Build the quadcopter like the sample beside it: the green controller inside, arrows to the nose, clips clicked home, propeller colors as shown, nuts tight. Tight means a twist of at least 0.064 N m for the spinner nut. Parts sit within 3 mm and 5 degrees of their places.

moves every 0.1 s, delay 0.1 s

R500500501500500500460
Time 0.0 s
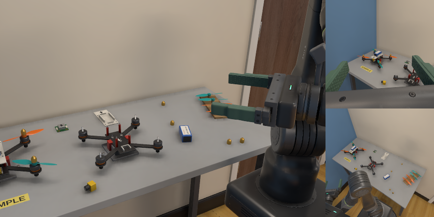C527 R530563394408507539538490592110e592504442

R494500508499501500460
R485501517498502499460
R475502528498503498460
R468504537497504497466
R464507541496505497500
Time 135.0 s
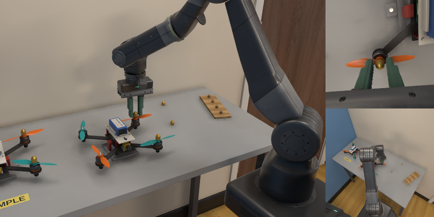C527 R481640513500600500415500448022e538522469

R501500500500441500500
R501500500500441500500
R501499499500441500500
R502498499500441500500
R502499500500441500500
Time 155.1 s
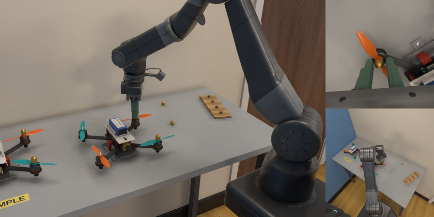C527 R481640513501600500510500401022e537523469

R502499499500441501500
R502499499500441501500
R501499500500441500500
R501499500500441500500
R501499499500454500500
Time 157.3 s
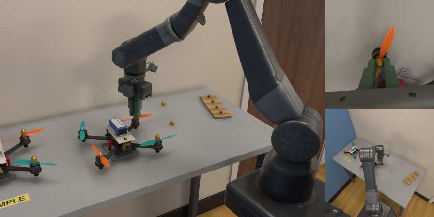C527 R481640513500600500574500432013e537522469

R502499499499560500500
R502499499499559500500
R502499499500559500500
R502499499499559500500
R502499498499559500500
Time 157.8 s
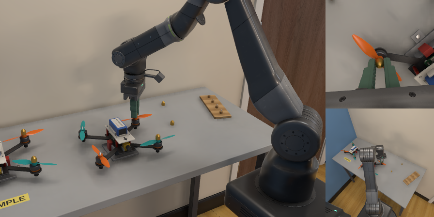C527 R481640513500600501470501404013e537522469

R502499498499559500500
R502499498499559500500
R502499498500559500500
R502499497500559500500
R501499497499559500500
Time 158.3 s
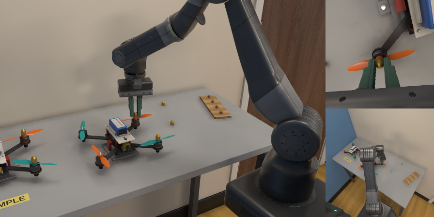C527 R481640514500600501401500485013e537522469

R501499497499559500500
R501499497499559501500
R500499498499559501500
R500499498499560500500
R500499498500560500500
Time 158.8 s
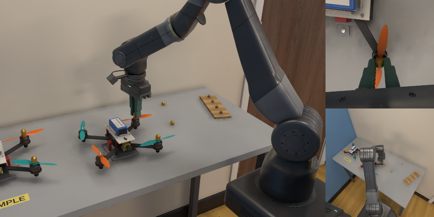C527 R481640513500600500443500582013e538522469

R500499498500559500500
R500499498500546501500
R501499498500523501500
hold
hold
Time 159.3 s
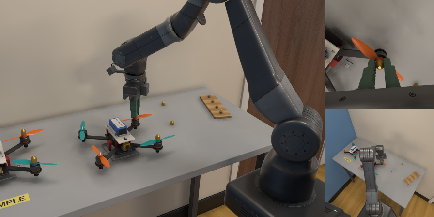C527 R481640513500600501526500596014e538522469

R501499500500500500500
hold
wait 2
R501499499500500500510
R501499499500499500508
hold
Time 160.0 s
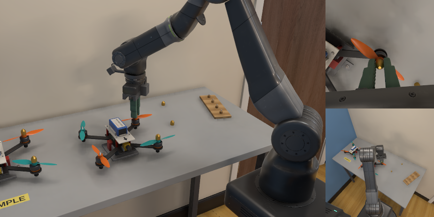C527 R481640513500600501527499596013e537522469

hold
R501499500500499500500
R501499499499480500500
R502499499499456500500
R502499499500444500500
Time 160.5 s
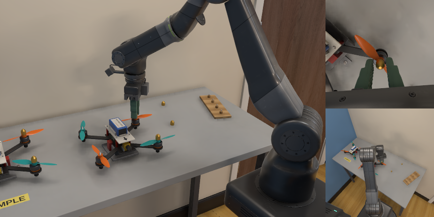C527 R481640513500600500505500600021e537523469

R501499499500442500500
R501499499500441500500
R501499500500442501500
R501499500500461501500
R502499500500485500500
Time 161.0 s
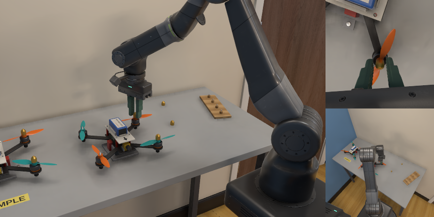C527 R481640513500600500415500553021e537522469

hold
hold
R501500499500500500478
hold
R501499500
hold
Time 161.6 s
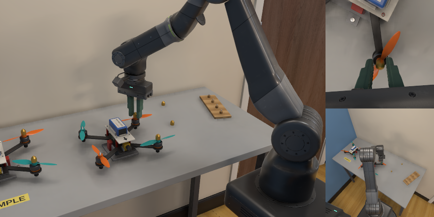C527 R481640513500600500412500547021e537523469

hold
hold
R501499499500502500500
R501499499500520500500
R501499499500544500500
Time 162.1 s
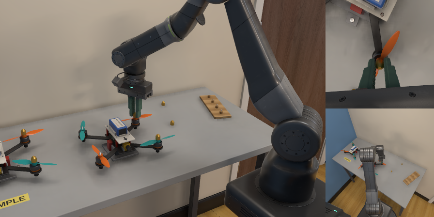C527 R481640513500600500414500552014e537523469

R502499500500557500500
R502499500500559500500
R502499499500559500500
R502499499500558500500
R502499499500540500500
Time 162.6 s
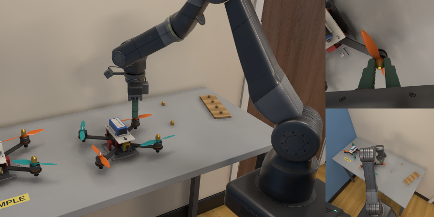C527 R481640513500600500502500600015e537523469

R502499499500516500500
R501499499
hold
R501499499500501500522
hold
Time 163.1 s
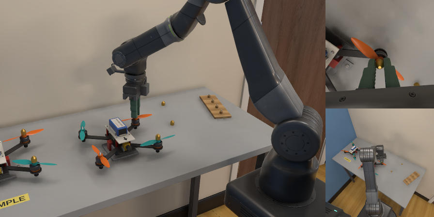C527 R481640513500600500527500596013e537522469

hold
hold
hold
hold
R501499500
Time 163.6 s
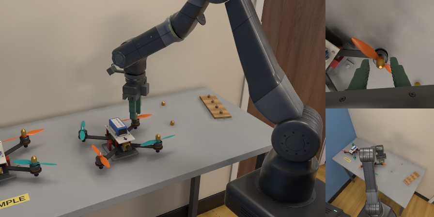C527 R481640513500600500527500596036e537522469

R501492500
R501483500500499500500
R505481507500490500500
R509484517500479500500
R512490525500470501500
R514495529500463500500
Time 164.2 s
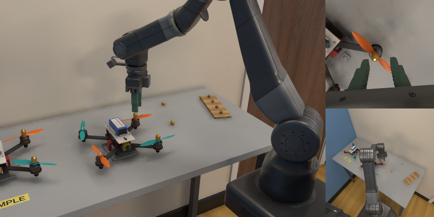C527 R482633517500600500512500599036e541520470

R515499530500460500500
R514502530500459500500
R515503530500459500500
R515504531500459500500
R515506531500459500500
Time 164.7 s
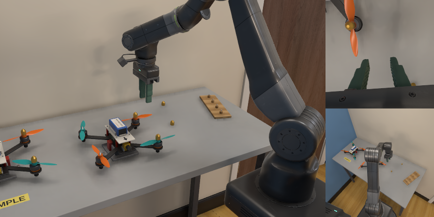C527 R489633533500600500441500581036e542522478

R514507531501459500500
R515508531501459500500
R515509532500459500500
R515511533500459500500
R516512534501459500500
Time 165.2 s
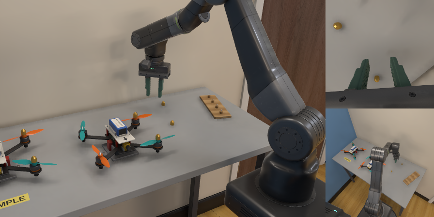C527 R497638551500600499401500517036e542528489

R516514532501462500500
R514516529500467500500
R511516523500477500500
R508514516500487500500
R505508508501494500500
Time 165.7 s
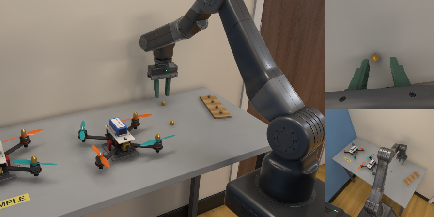C527 R504646568500600499411500454036e542536501

hold
hold
R500499499
hold
hold
hold
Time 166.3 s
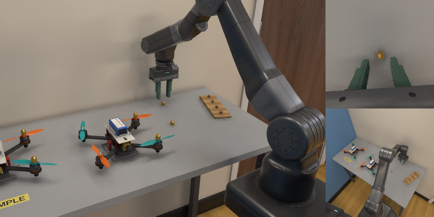C527 R505648570500600500413501450036e541537503

R500500500
hold
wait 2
R501506497
R501513496
R501515497499500501500
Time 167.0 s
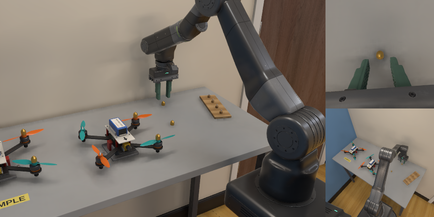C527 R505650570500600500413501450036e541538503

R501512498
R501508499
R501505499
hold
hold
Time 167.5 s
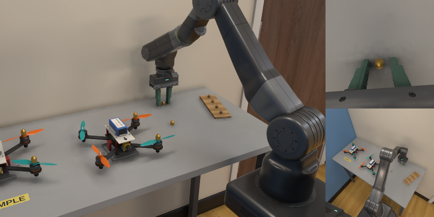C527 R505656569500600499413499450036e540540505

hold
R501499499501500500473
hold
R500499499500500500500
hold
hold
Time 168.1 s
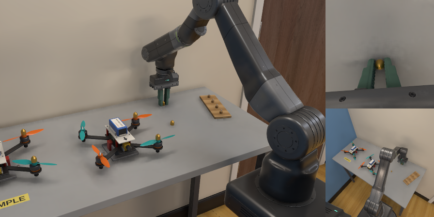C527 R505656569500600500413500450014e540540505

hold
R501496500
R501489500
R496481495500494500500
R489475486500484500500
R481474476500471500500
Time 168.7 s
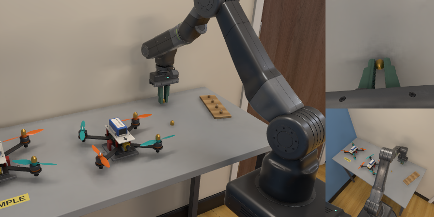C527 R505652569500600500415500447014e541538503

R474477467500458500500
R469482463500450500500
R469485462500447500500
R470488463500447500500
R470489463500447500500
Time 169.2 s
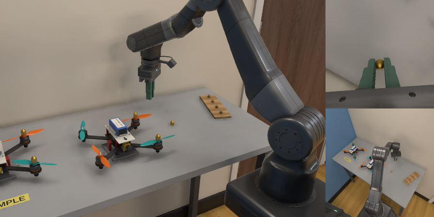C527 R490641551500600500479500402014e538531490

R470491463499447500500
R470492463499447500500
R470492464500447501500
R470493464500447501500
R470494463500447500500
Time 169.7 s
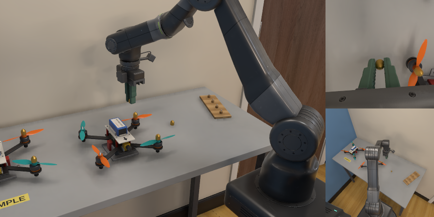C527 R474636531501600500571500430014e533529478

R470495463500447500500
R470496464499447501500
R470496464499447501500
R471497463500447500500
R470498463500448501500
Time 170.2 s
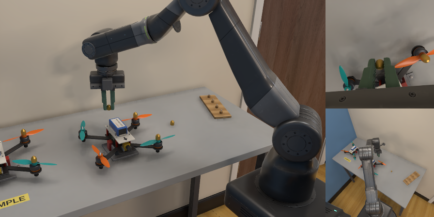C527 R457634511501600500597499524014e526530468

R471500465499451501500
R475502468499455500500
R480505475500465500500
R486507483500477501500
R493506490500488501500
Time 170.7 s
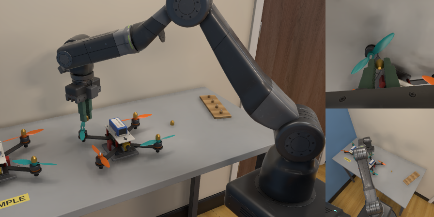C527 R442635492501600500545499589014e518535460

R498503496
hold
hold
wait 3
R502498500
R502498500500499500500
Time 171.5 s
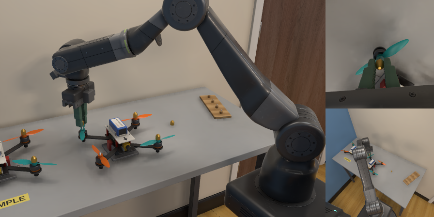C527 R440637490500600500535500594014e517536459

hold
hold
hold
R502501500
R502503500
R501503500
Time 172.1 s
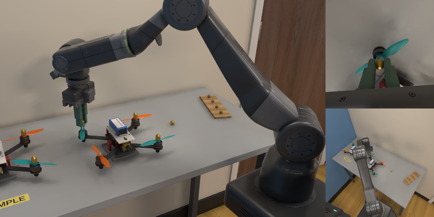C527 R440637490500600500535500594014e517536459

R501503500
R501503500
R502503500
R502503500
R501503499
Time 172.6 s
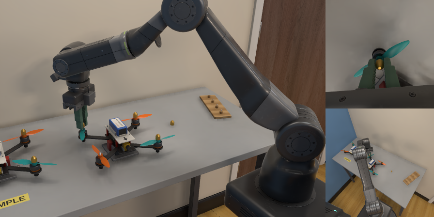C527 R440639490500600500535500594014e516537459

hold
hold
R501500500500524500500
R501499500500548500500
R501499500500556501500
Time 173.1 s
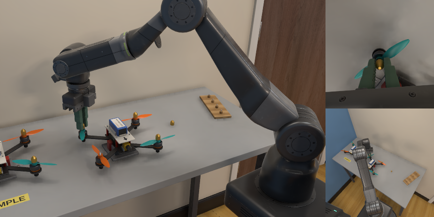C527 R440640490500600500548500588014e516537459

R501499500500555501500
R501499500500556500500
R501499500500556500500
R501499499500556500500
R501499499500556500500
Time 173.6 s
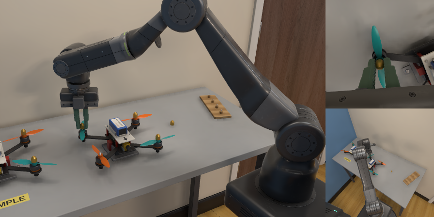C527 R440640490500600500600500502014e516537459

R501499499500556500500
R501499500500556500500
R501499500500556500500
R501499500500556500500
R501499500500556500500
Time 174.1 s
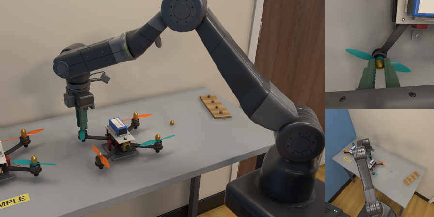C527 R440640490500600500550500413014e516537459

R501499500500556500500
R501499500500556500500
R501499500500556501500
R501498500500556501500
R501498500500556500500
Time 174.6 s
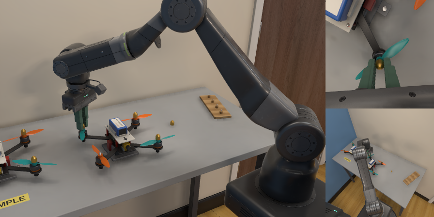C527 R440640490500600500448500414014e516537459

R501498500500556500500
R501498500500556500500
R501498500500556500500
R501498500500556500500
R501498500500556500500
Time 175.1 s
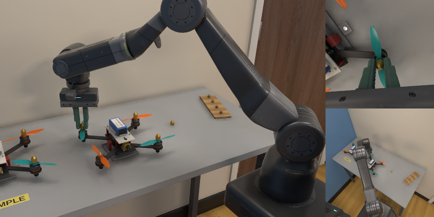C527 R440640490501600500400501503014e516537459

R501498500500556500500
R501498500500556500500
R501498500501556500500
R501498500501556500500
R502498500500552500500
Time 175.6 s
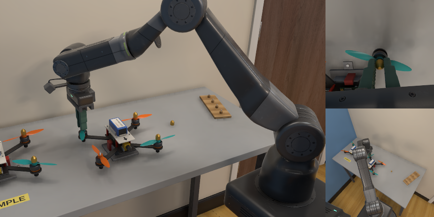C527 R440640490500600500455500589014e516537459

R502498500500532500500
R502498500500511500500
hold
hold
R501499500
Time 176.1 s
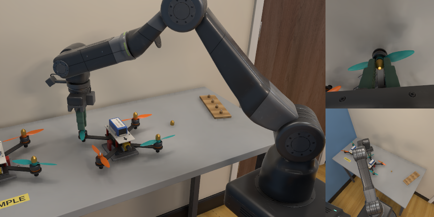C527 R440640490500600500503500600014e516537459

hold
hold
hold
R501499500500500500510
R501499500500500500508
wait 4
R502499499500491500500
R502499499500468501500
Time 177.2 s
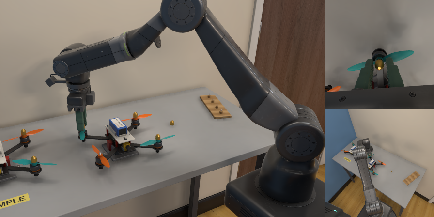C527 R440640490500600500503500600022e516538459

R501498499500449501500
R501498500500442500500
R501499500500441500500
R502500500500441500500
R502499500500440500500
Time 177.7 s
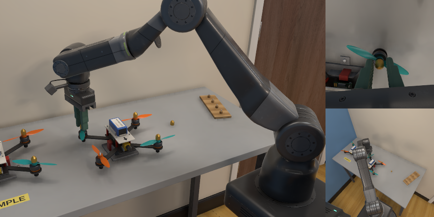C527 R440640490500600500425500566022e516537459

R501499499500440500500
R501499499500441501500
R501499500500441501500
R502498500500441500500
R501499500500441500500
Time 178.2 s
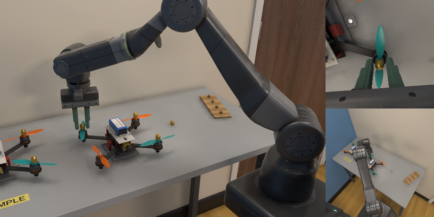C527 R440640490500600500408500460022e516537459

R501499500500441500500
R501499500500441500500
R501499500500441500500
R501499499500441500500
R502499499500441501500
